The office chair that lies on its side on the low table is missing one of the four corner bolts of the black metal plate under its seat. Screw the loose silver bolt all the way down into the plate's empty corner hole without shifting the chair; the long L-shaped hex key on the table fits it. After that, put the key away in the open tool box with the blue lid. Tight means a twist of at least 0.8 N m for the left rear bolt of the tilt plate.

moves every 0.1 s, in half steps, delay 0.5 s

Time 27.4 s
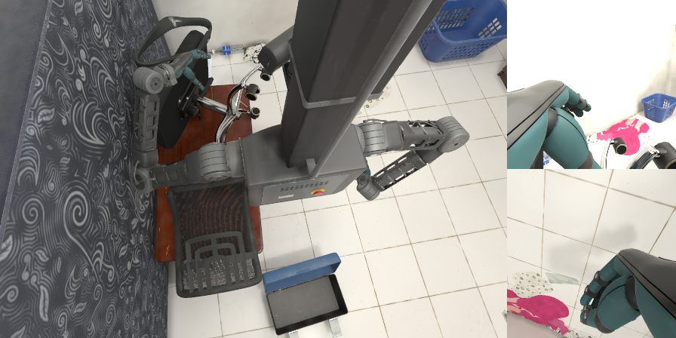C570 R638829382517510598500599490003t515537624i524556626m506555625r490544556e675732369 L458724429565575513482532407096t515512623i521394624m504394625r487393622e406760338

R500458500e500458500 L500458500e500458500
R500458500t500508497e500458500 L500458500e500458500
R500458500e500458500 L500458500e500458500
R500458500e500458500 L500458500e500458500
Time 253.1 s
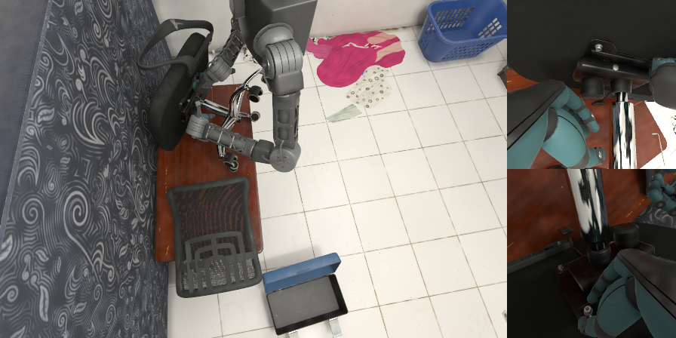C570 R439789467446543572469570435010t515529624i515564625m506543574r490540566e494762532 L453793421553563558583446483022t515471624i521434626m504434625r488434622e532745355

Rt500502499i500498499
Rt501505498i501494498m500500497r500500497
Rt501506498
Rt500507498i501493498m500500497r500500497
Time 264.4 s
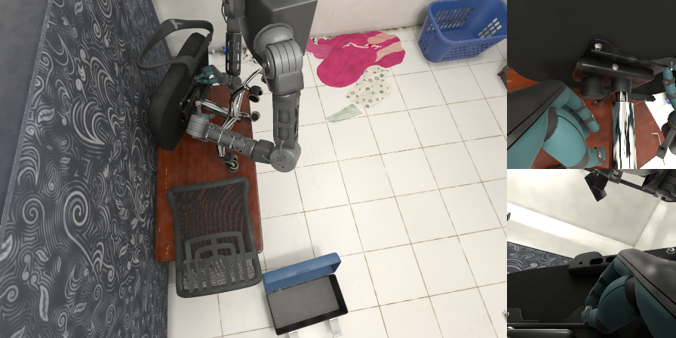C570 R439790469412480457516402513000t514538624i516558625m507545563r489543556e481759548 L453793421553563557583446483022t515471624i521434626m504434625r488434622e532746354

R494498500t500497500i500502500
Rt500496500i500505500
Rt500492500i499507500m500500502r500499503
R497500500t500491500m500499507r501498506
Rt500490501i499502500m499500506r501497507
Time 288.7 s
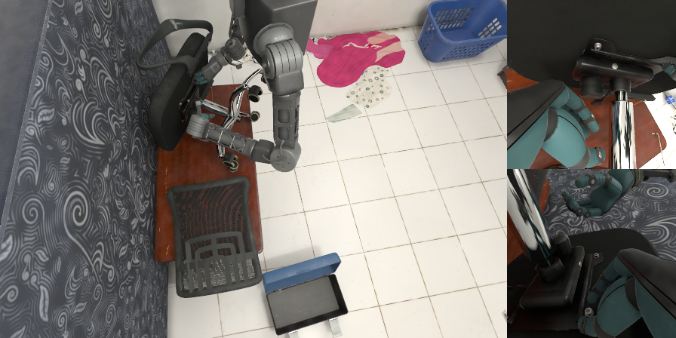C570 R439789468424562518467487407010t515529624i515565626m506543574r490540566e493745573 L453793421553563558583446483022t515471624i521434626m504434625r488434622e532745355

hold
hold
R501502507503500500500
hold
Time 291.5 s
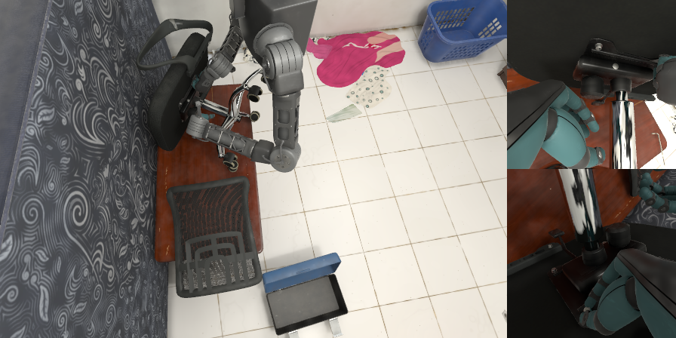C570 R438789467441552562466554423000t515535624i516556626m506544567r490541559e493760544 L453793421553563558583446483022t515471624i521434626m504434625r488434622e532745355

R499502508444494521500t502511497i502488496m500500498r500501498
R499504508444494521500m500500498
R499504508444496521500e485468541
R499504508444496521500
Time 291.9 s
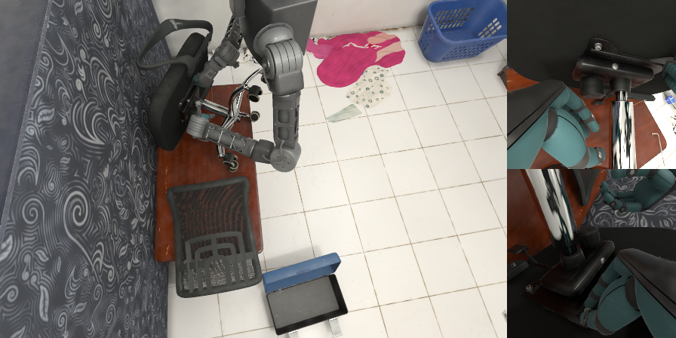C570 R438789468432562539464519409000t514536624i516556626m506544566r490542559e493753560 L453793421553563558583446483022t515471624i521434626m504434625r488434622e532745355

R498504507443494522500
R498506507443494522500
R498506504443494522500
R498506504444496521500
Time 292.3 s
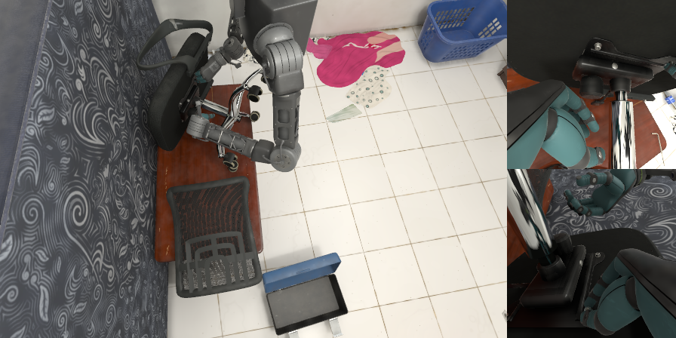C570 R438789468422562512469478408000t515536624i516556626m507545564r490543556e492744574 L453793421553563558583446483022t515471624i521434626m504434625r488434622e532745355

R498506504443496522500
R497508503441496520500
R497508503441496520500
R496508501443496522500t504510497
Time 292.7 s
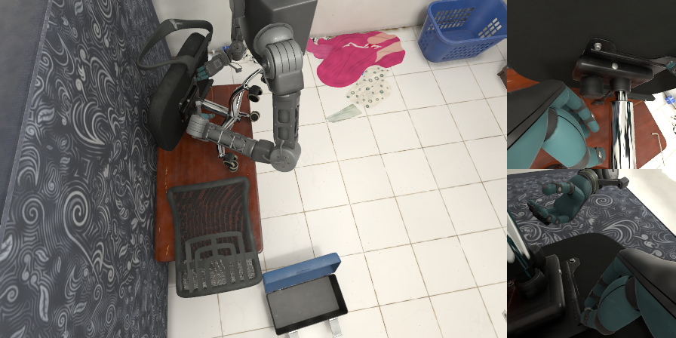C570 R439789469414549486478440423000t514537624i516556626m507545563r490543556e487741578 L453793421553563558583446483022t515471624i521434626m504434625r488434622e532745355

R496508501443496522500
R496508501444496521500
R494508500443496519500
R496508498446496519500
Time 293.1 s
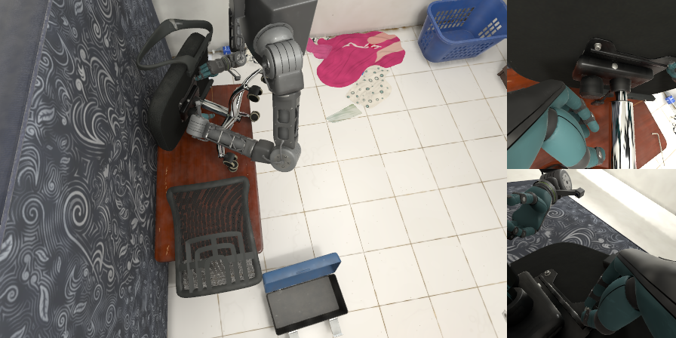C570 R439789469410527467492413451000t514537624i516556626m507545563r490543556e483746572 L453793421553563558583446483022t515471624i521434626m504434625r488434622e532745354

R496506498463500512500
R496502498
hold
R497500500500502500500
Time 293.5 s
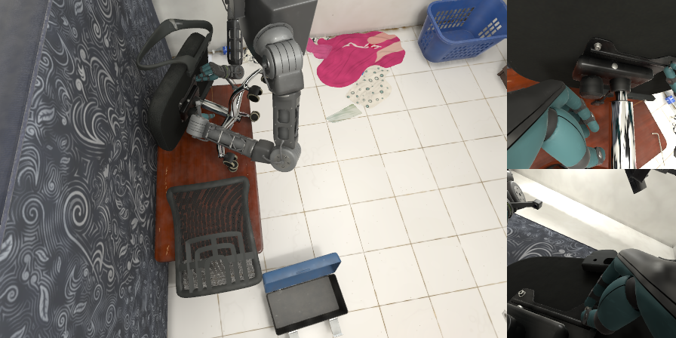C570 R439790469410499457507401488000t515537624i516557626m507545563r490543556e481754559 L453793421553563557583446483022t515471624i521434626m504434625r488434622e532745354

R496500498t502507498i501490497
Rt500502499i500497499
Rt500499500i500501500
Rt500497500i500503500
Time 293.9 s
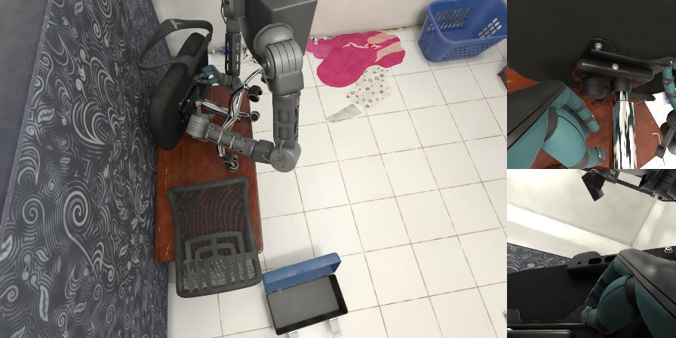C570 R439790469412480457515402514000t515537624i516557626m507545563r490543556e481759547 L453793421553563557583446483022t515471624i521434626m504434625r488434622e532745354

Rt500495500i500504499
Rt500490500i499508499m500498503r500498504
Rt500489501m500497505r500499505
Rt499488501i499504500m500499507r500499505
Rt500494501i499500500r500499505
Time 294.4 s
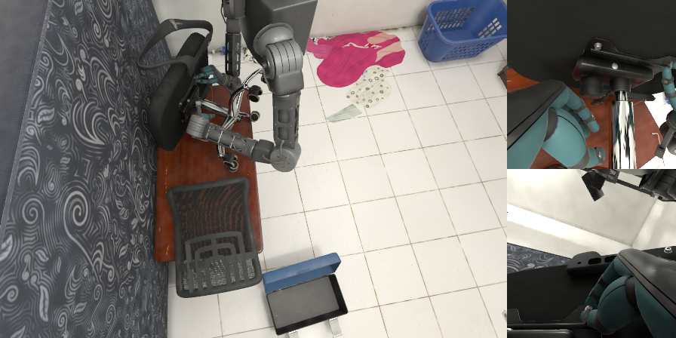C570 R439790469412480458515402514000t515537624i516558626m507545563r490543556e481759547 L453793421553563558583446483022t515471624i521434626m504434625r488434622e532745355

R502500499t500501500i500498500m500500504r500499504
R506500498506500498500t500504500m500500502r500499504
R507494496535504486500m500500502
R506490500570508475500m500500502
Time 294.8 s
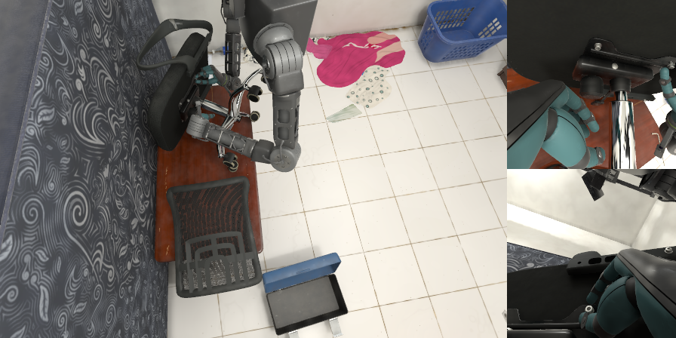C570 R438790469411480458515402514009t516530624i515565625m507543566r490542559e481759547 L453793421553563558583446483022t515471624i521434626m504434625r488434622e532745354

R505486503594510466500
R503486500603510464500m499501502
R502486493598508465500
R501490489584506469500
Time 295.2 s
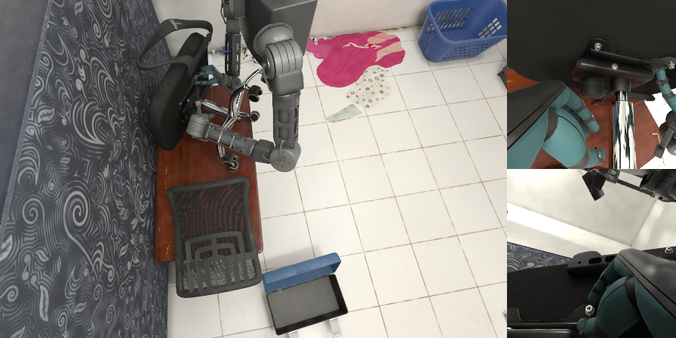C570 R439790469411481458515402513012t515527624i515565625m507542571r490541565e481759547 L453793421553563558583446483022t515471624i521434626m504434625r488434622e532745355

R501492489573506472500e554474528
R499492493568506475500
R500492494564504477500e551504489
R498494491562504477500e509520477
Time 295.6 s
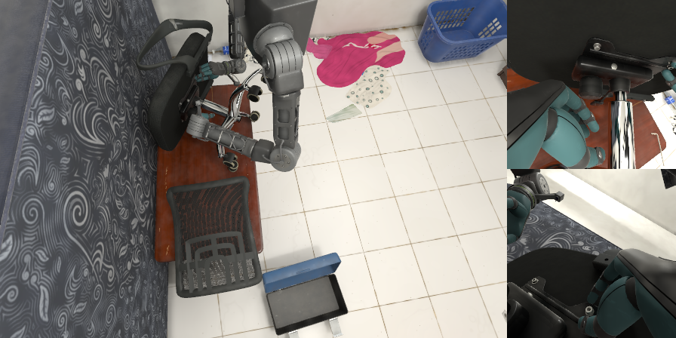C570 R439790469409523467493410456010t515529624i515565625m507542573r490541566e483748570 L453793422553563558583446483022t515471624i521434626m504434625r488434622e532745355

R497498490562506477500e475534461
R495500491570506475500e477550436
R495502491581508472500e497564403
R498502488587508466500e507572369
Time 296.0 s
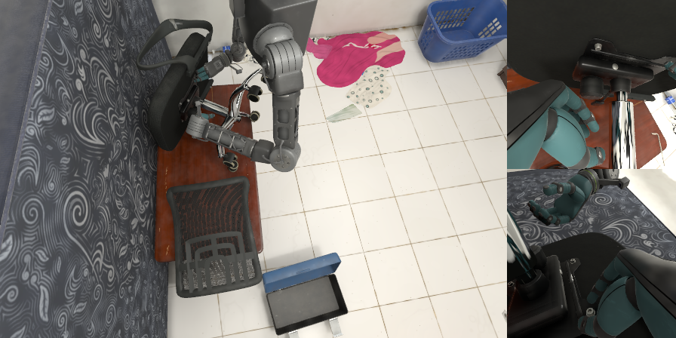C570 R439789468416553493474449418010t515529624i515565625m506543574r490541566e493742577 L453793421553563558583446483022t515471624i521434626m504434625r488434622e532745354

R495506488597508463500
R491506489598508462500
R492502491569506473500
hold
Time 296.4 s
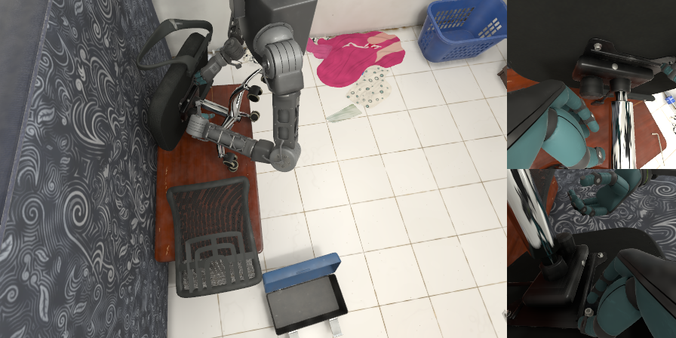C570 R438789468426562523465494406010t515529624i515565625m506543574r490541566e492748569 L453793421553563558583446483022t515471624i521434626m504434625r488434622e532745355

hold
hold
hold
R497500497500500500500
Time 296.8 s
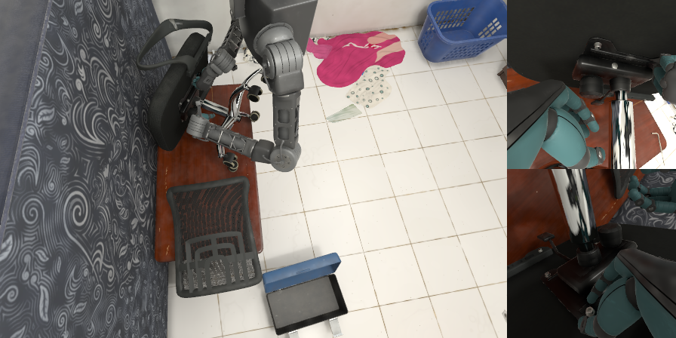C570 R438789468442549565467559426010t515529624i515565625m506543574r490541566e492761539 L453793421553563557583446483022t515471624i521434626m504434625r488434622e532745354

Rt500504500i500495500
hold
Rt500504500i500495500
Rt500504500i501494500
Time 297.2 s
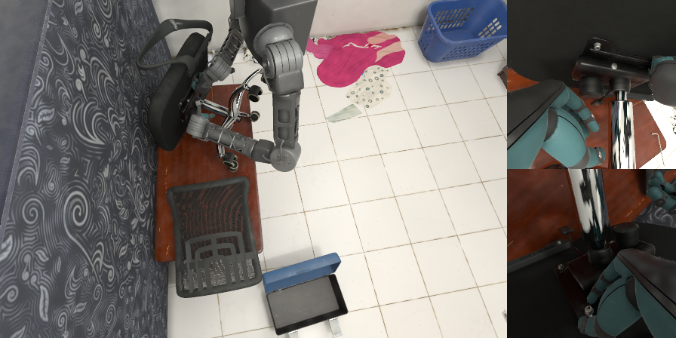C570 R438789468446543572469569435010t515529624i515565625m506543574r490541566e491762533 L453793422553563558582446483022t515471624i521434626m504434625r488434622e532745355

Rt500504500i501495500
Rt500504500i501494500
Rt500501500i500498499
Rt500504499i500494498
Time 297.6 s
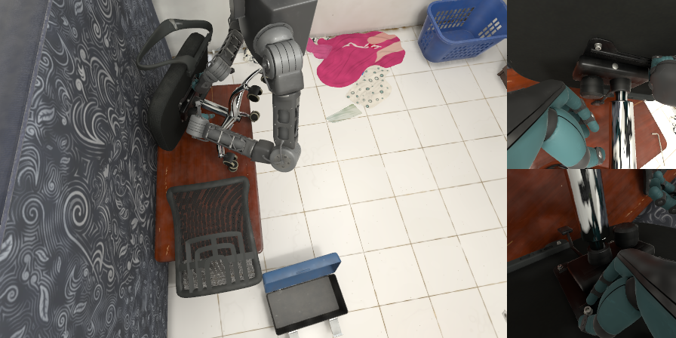C570 R438789467446543572469569435006t515531624i515561626m506543574r490541566e491762533 L453793421553563558583446483022t515471624i521434626m504434625r488434622e532745355

R498500501t501508497i502490496m501500497r500500497
Rt501510497i502488496
Rt501510497i502487496m500500497r500500497
Rm500500497r500500497
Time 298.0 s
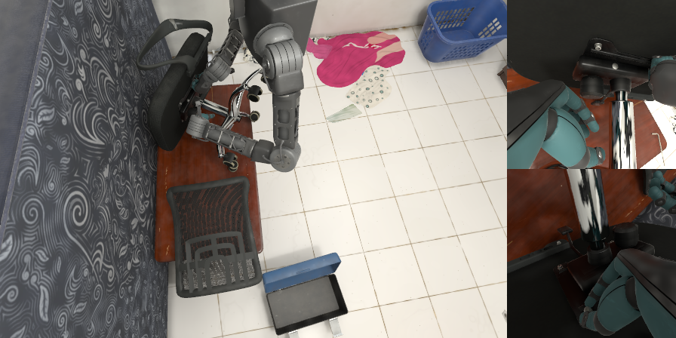C570 R438789467446543572469569435001t515535625i516557626m506543574r490541566e491762533 L453793421553563558583446483022t515471624i521434626m504434625r488434622e532745355

Ri502488496m500500497
Rm500500497r500500497
R500498503488500505500t500506498i501492497m500500497r500500497
R501496504468498511500t501504499i501494498m500500497
R502494509452496517500m500501498r500501499
R503496510444494521500t501506498
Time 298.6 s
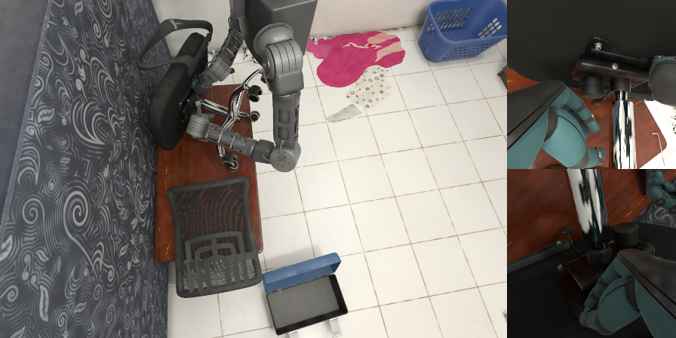C570 R438789467446543572469569435000t515536624i516556626m506544570r490541562e491762533 L453793421553563558583446483022t515471624i521434626m504434625r488434622e532745355

R502496509444494521500t501507498i501492497
R502498509444494521500t501507498i501490497m500500499r500501499
R502498509444494521500t501508497i501489496m500500498r500501498
R502500509443494522500t501510497i502488496e489450590
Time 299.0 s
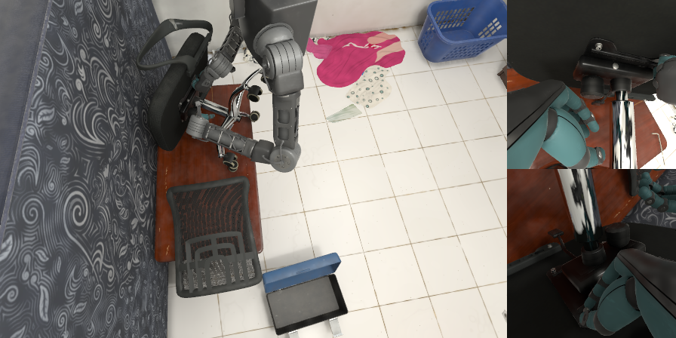C570 R438789467442552562466554423000t515535624i516556626m506544566r490541558e492760542 L453793421553563558583446483022t515471624i521434626m504434625r488434622e532745354

R499502508443494522500t502511497m500500498e487450578
R499502508443494522500r500501499
R499504508444494521500
R499504508444494521500e483472535
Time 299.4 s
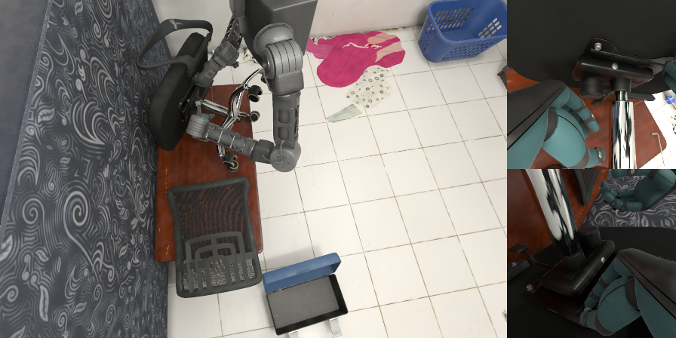C570 R438789468432562540464520409000t515536624i516556626m506545565r490542558e493755557 L453793421553563558583446483022t515471624i521434626m504434625r488434622e532745355

R499504508444494521500
R498506507444494521500
R500506506443496522500
R498506504443496522500
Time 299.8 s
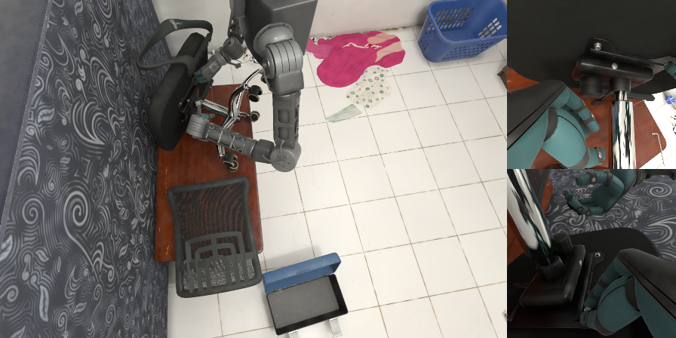C570 R438789468422562512468478408000t515536624i516555626m507545563r490543556e492745572 L453793421553563558583446483022t515471624i521434626m504434625r488434622e532745355

R498506504443496522500
R498508504443494522500
R497508503443494522500
R497508503444496521500
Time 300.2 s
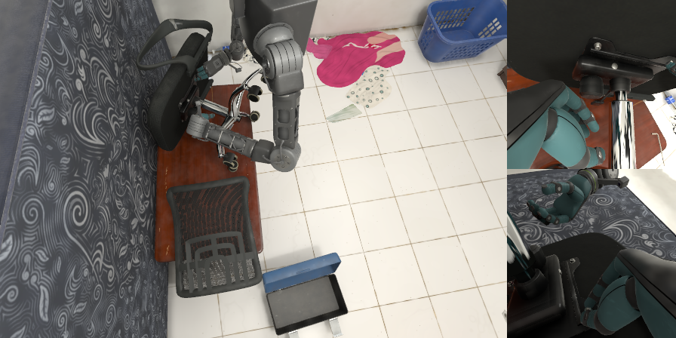C570 R438789469414550486478441423000t514536624i516556626m507545563r490543556e488741578 L453793421553563558583446483022t515471624i521434626m504434625r488434622e532746355

R496508501444496521500
R496508501444496521500
R494508500443496522500
R496510498441496520500
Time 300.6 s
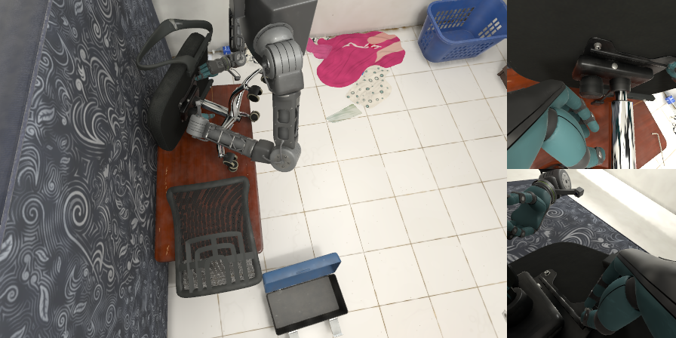C570 R439789469410527466492413452000t514536624i516556626m507545563r490543556e484745573 L453793421553563558583446483022t515471624i521434626m504434625r488434622e532746354

R496508498454498517500
R496504498476500509500
Rt504509497i502487495
hold
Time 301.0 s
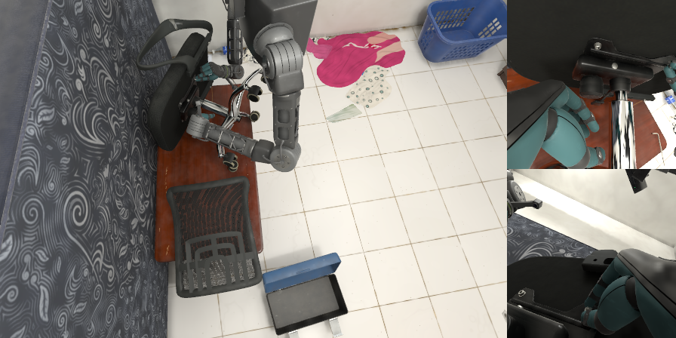C570 R439790469410499457507401488000t514537624i516556626m507545563r490543556e482753561 L453793421553563557583446483022t515471624i521434626m504434625r488434622e532746354

hold
Rt501505499i501493498
R496500498t499500500i500500501
Rt500498500i500502500
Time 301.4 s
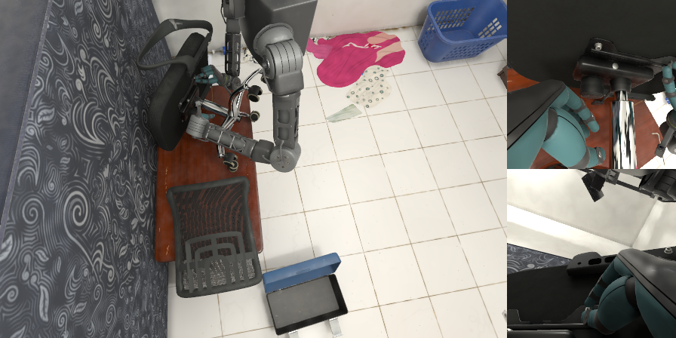C570 R439790469412479457516402514000t514537624i516557626m507545563r490543556e481759547 L453793421553563558583446483022t515471624i521434626m504434625r488434622e532745354

Rt500496500i500504500
Rt500491500i498512499m500500502r500499502
Rt500489500i499509498m500497504r500498506
Rt500488501i499504499m500499507r500497507
Rt499488501m500500504r500498507
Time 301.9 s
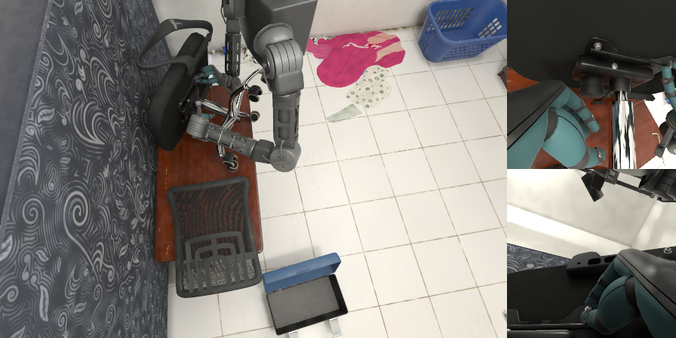C570 R438790469412480458516402514000t514537624i516557627m507545563r490543556e481759547 L453793421553563558583446483022t515471624i521434626m504434625r488434622e532746354

R500500500t499497501i500498500m500500503
R504500499t500503500m500500502r500500503
R509498498519502492500t500504500
R506494498553506479500i500499500m500500502
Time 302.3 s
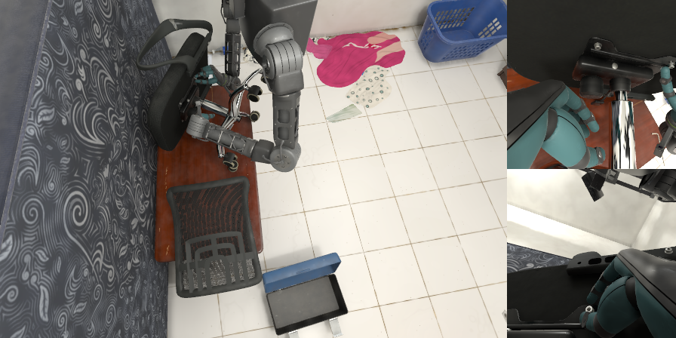C570 R438790469412480458516402514006t516533623i515566626m507544565r490542558e481759547 L453793421553563558583446483022t515471624i521434626m504434625r488434622e532746354

R506488500584508469500t500502500m500500502
R503486503600510463500m500500502
R503486497604510462500m500500502
R502488490592508467500
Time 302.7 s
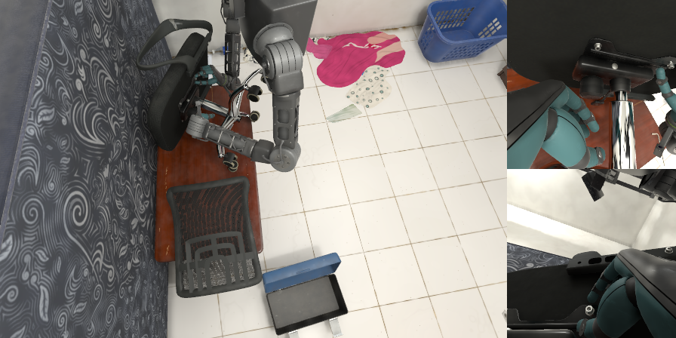C570 R438790469411480458516402514014t515525624i515566625m507543570r490540565e481759547 L453793421553563558583446483022t515471624i521434626m504434625r488434622e532746354

R503490487578506471500m499501502e546464540
R501492492569506473500e557482515
R499492493565506474500
R498494494564504477500e530514483
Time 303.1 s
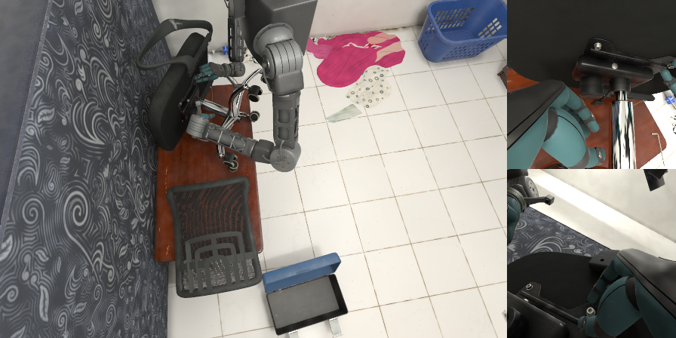C570 R439790469408517464497406465010t515529624i515565625m507543572r490540566e483749567 L453793422553563558583446483022t515471624i521434626m504434625r488434622e532746354

R498496491563504479500e487528469
R497498490564506477500e472542451
R494500490573508472500e487556419
R497502490582508468500e504568387
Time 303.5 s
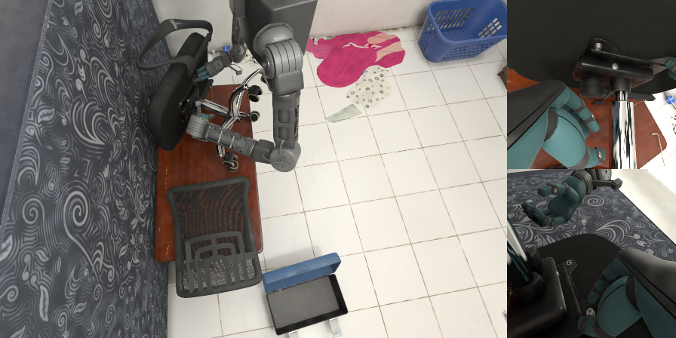C570 R439789468415551490476444421010t515529624i515565625m506543574r490540566e492741577 L453793421553563558583446483022t515471624i521434626m504434625r488434622e532745355

R495504488593508464500
R491506489603508461500
R491504489587506466500
R496500493547504481500
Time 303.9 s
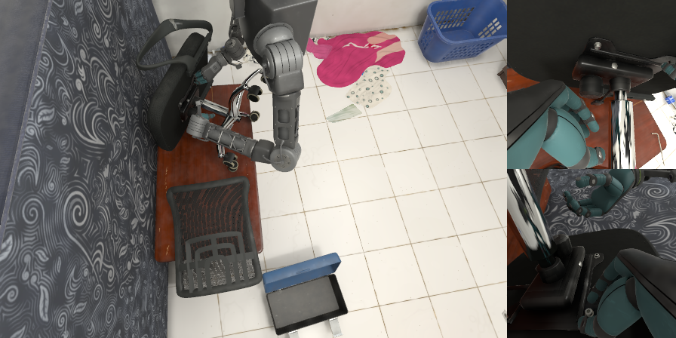C570 R439789468424562519466487407010t515529624i515565625m506543574r490540566e493746571 L453793421553563558583446483022t515471624i521434626m504434625r488434622e532745354

hold
hold
hold
hold
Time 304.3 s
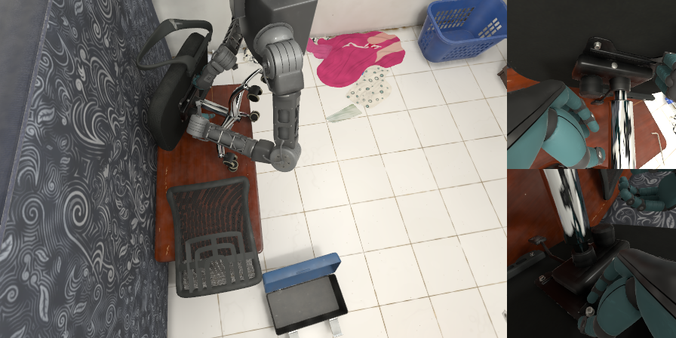C570 R438789468441552561465552422010t515529624i515565625m506543574r490540566e492760543 L453793421553563558582446483022t515471624i521434626m504434625r488434622e532745355

Rt500504500i501495500
R498500501i500495500
R498502504t500504500i500495500
Rt500504500i500495500
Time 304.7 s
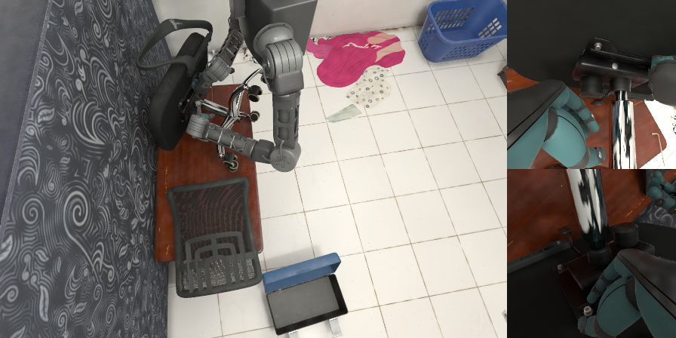C570 R438789468446543572469570435010t515529624i515565625m506543574r490540566e491762532 L453793422553563558582446483022t515471624i521434626m504434625r488434622e532745354

Rt500504500i501495500
Rt500504500i501495500
Rt500501500i500498500
Rt500505498i500495498m500500499r500500499
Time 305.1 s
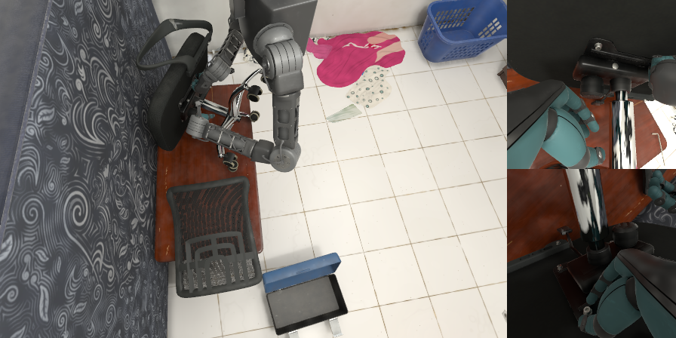C570 R437789467446543572469569435006t515531624i516562625m506543574r490540566e491762532 L453793421553563558583446483022t515471624i521434626m504434625r488434622e532745355

Rt500509497i501491496m500500497r500500497
Rt501509497i502490496
Rt501510497i502490496m500500497r500500497
Ri502490497m500500497r500500497
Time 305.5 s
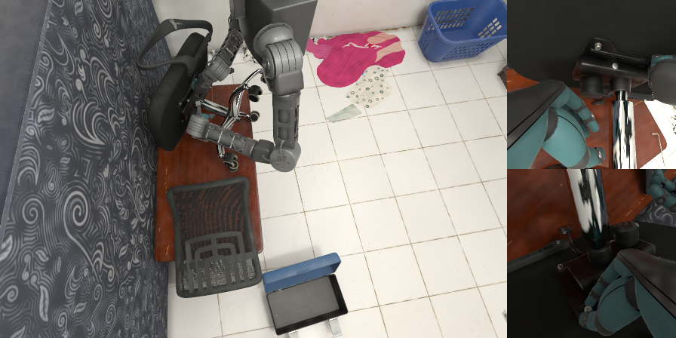C570 R437789467446543572469569435001t515534625i516558626m506543574r490540566e491762533 L453793421553563558583446483022t515471624i521434626m504434625r488434622e532745355

Rt500506498i501494498m500500497
Rt500504499i500496499m500500497r500500497
R500498500497500500500i500495499m501500497r500501498
R501496502478498508500
R501494504459496516500
R502496509447494521500
R502496509444494521500
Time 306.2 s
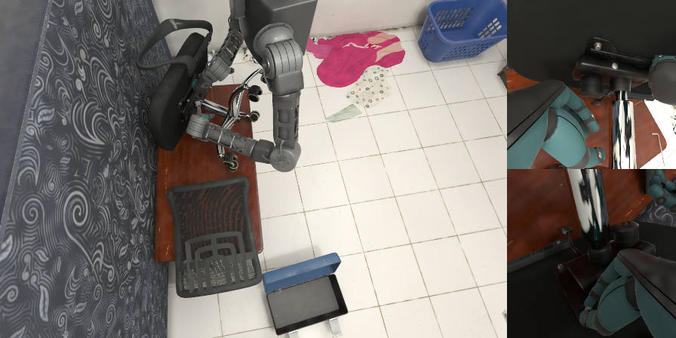C570 R437789468446543572469569435000t516536624i517557625m506544569r490540561e491762533 L453793421553563558583446483022t515471624i521434626m504434625r488434622e532745355

R502496509444494521500t501505499i501494498
R502498509444494521500t501506498i501492497m500500499r500501499
R502500509444494521500t501508498i501491497m500501498r500501498
R501500510443494522500t501509497
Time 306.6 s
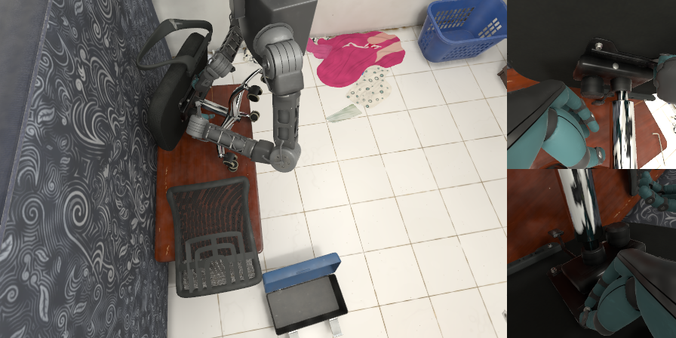C570 R437789467443550565466558426000t515535624i516557626m507544567r490541559e492761539 L453793421553563558583446483022t515471624i521434626m504434625r488434622e532745354

R499502508443494522500t502510497i502490496m500501498r500501498e488452570
R499502508444494521500i502489496m500500498
R499504508444494521500
R501504507444494521500e479478528
